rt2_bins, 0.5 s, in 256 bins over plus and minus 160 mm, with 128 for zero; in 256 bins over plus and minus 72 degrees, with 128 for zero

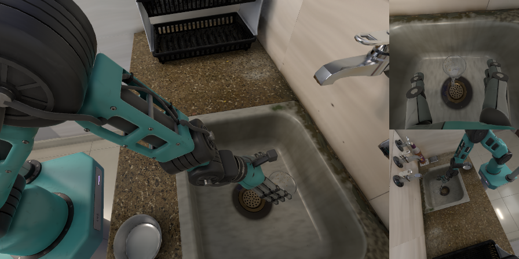R 629 -64 925, 77 -8 -63, -11 -99 0, 106, tips 0 -64 122, 19 63 123, 0 62 124, -19 63 123. Camera 414 -219 1416, 11 60 -79, 96 -27 -8

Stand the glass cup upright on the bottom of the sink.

0 122 129 159 128 128 128 0 128 128 128 128 128 128 128 128 128 128 128 128
